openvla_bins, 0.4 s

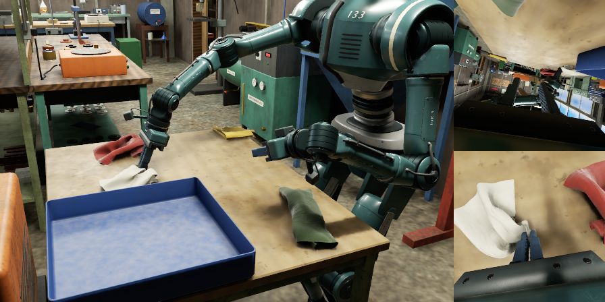R -250 44 1220, -36 91 20, -40 -35 85, 5. L 95 -1 1041, -50 10 86, -83 20 -51, 40. Base. Camera 518, 2 -93 -37

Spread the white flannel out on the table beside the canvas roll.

133 109 122 124 128 128 12 128 128 128 128 128 128 93 128 128 128
